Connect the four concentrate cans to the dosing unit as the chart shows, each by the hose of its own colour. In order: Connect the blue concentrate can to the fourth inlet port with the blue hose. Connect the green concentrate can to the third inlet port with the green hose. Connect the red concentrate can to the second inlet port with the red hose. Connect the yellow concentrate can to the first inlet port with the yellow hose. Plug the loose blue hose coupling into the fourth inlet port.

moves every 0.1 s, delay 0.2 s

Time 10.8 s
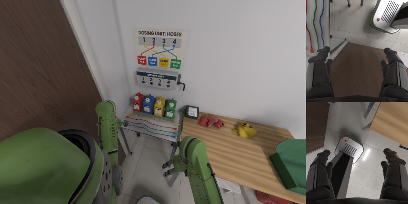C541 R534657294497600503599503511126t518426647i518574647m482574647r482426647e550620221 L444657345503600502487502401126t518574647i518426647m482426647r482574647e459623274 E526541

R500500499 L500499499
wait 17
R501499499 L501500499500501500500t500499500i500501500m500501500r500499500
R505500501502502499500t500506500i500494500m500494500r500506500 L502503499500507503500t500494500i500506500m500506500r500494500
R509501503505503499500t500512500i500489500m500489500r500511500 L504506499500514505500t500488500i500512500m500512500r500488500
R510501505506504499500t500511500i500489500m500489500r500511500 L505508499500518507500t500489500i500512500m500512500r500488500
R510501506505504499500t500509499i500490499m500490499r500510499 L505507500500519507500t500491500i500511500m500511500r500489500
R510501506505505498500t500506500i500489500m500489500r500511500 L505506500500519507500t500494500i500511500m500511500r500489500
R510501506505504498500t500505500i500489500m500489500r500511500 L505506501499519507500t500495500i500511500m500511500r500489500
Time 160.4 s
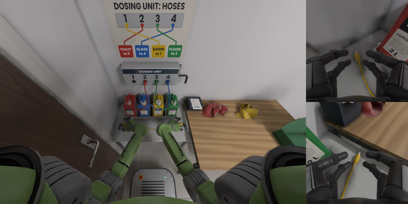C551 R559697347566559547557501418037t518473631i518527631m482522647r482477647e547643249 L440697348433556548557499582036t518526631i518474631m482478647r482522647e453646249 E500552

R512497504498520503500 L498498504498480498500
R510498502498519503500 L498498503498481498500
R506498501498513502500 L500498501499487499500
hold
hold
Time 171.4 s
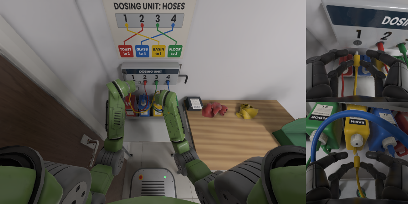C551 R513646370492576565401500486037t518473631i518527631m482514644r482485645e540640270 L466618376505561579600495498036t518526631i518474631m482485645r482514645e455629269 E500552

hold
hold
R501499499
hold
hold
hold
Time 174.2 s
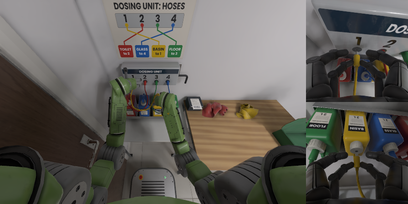C551 R513652370491578562401498488037t518473631i518527631m482514644r482485645e541641268 L467619384505560580600492500036t518526631i518474631m482485645r482514645e455629273 E500552

hold
L501499498
hold
hold
hold
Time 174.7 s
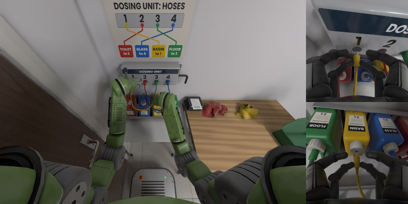C551 R513652370491578562401498488037t518473631i518527631m482514644r482485645e541641268 L467619383505560580600492500036t518526631i518474631m482485645r482514645e455629273 E500552

hold
hold
hold
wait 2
R500501499501501500500 L500499500
R500503499 L500499502
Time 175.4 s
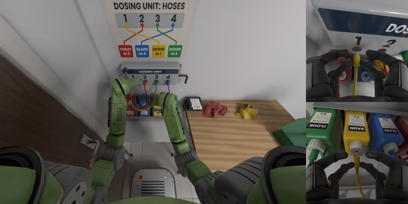C551 R513652370491578562401498488037t518473631i518527631m482514644r482485645e541641268 L467619383505560580600492500036t518526631i518474631m482485645r482514645e455629273 E500552

R500504499 L500499503
R500503499 L500499503
R500503499 L500499504
R500504499 L500499504
R500505499 L500499504
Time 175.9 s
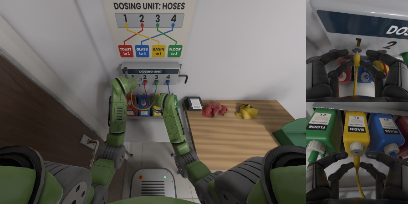C551 R513653370492578562401499489037t518473631i518527631m482514644r482485645e541642267 L467619385505560580600492500036t518526631i518474631m482485645r482514645e455629274 E500552

R500505499 L500499504
hold
hold
hold
R500505500 L500500504
